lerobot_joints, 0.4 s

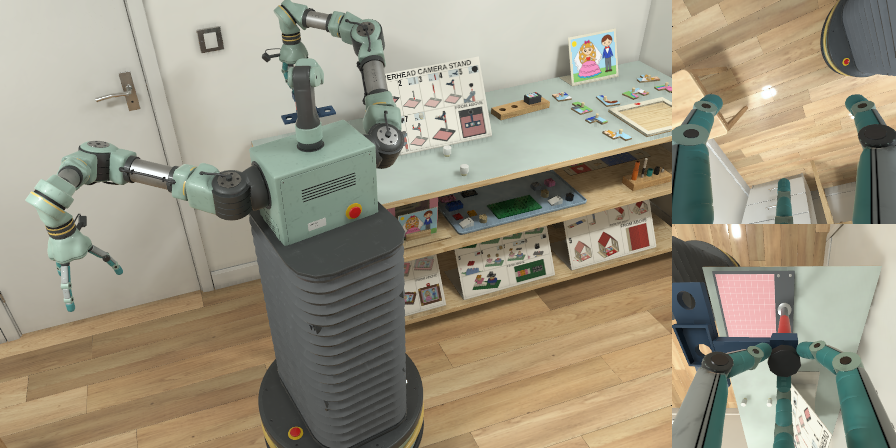R joints 123 25 -111 67 -101 119 -142, 570 -197 345, 0 0 -100, 76 -65 0, 34, tips 0 -25 147, 23 12 148, -21 12 148. L joints 102 42 65 113 30 127 66, 48 608 252, 0 0 -100, 0 -100 0, 142, tips 0 82 147, 71 -41 147, -71 -41 147. Torso joints 255. Base. Camera -1270 529 1216, 74 -33 -59, -45 -89 -7
{"right_j1.pos": 123.0, "right_j2.pos": 24.9, "right_j3.pos": -111.5, "right_j4.pos": 66.7, "right_j5.pos": -100.7, "right_j6.pos": 118.9, "right_j7.pos": -142.2, "right_grip.pos": 24, "right_thumb_x.pos": 0.0, "right_thumb_y.pos": -25.0, "right_thumb_z.pos": 147.5, "right_index_x.pos": 22.6, "right_index_y.pos": 12.3, "right_index_z.pos": 147.9, "right_middle_x.pos": -21.1, "right_middle_y.pos": 12.1, "right_middle_z.pos": 147.9, "left_j1.pos": 102.0, "left_j2.pos": 41.9, "left_j3.pos": 65.1, "left_j4.pos": 113.0, "left_j5.pos": 29.6, "left_j6.pos": 127.4, "left_j7.pos": 66.2, "left_grip.pos": 100, "left_thumb_x.pos": 0.0, "left_thumb_y.pos": 82.0, "left_thumb_z.pos": 146.6, "left_index_x.pos": 71.1, "left_index_y.pos": -41.0, "left_index_z.pos": 146.5, "left_middle_x.pos": -71.1, "left_middle_y.pos": -41.0, "left_middle_z.pos": 146.5, "t1.pos": 255.2, "forward.pos": 0.0, "left.pos": 0.0, "turn_left.pos": 0.0}

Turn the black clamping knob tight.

{"right_j1.pos": 122.0, "right_j2.pos": 25.3, "right_j3.pos": -109.1, "right_j4.pos": 67.1, "right_j5.pos": -103.4, "right_j6.pos": 120.6, "right_j7.pos": -91.4, "right_grip.pos": 11, "right_thumb_x.pos": 0.0, "right_thumb_y.pos": 1.9, "right_thumb_z.pos": 133.9, "right_index_x.pos": -8.8, "right_index_y.pos": -4.1, "right_index_z.pos": 127.3, "right_middle_x.pos": 9.5, "right_middle_y.pos": -6.3, "right_middle_z.pos": 126.4, "left_j1.pos": 102.0, "left_j2.pos": 41.9, "left_j3.pos": 65.0, "left_j4.pos": 113.0, "left_j5.pos": 29.6, "left_j6.pos": 127.4, "left_j7.pos": 66.2, "left_grip.pos": 100, "left_thumb_x.pos": 0.0, "left_thumb_y.pos": 82.0, "left_thumb_z.pos": 146.6, "left_index_x.pos": 71.1, "left_index_y.pos": -41.0, "left_index_z.pos": 146.5, "left_middle_x.pos": -71.1, "left_middle_y.pos": -41.0, "left_middle_z.pos": 146.5, "t1.pos": 255.2, "forward.pos": 0.1, "left.pos": 0.1, "turn_left.pos": 0.0}
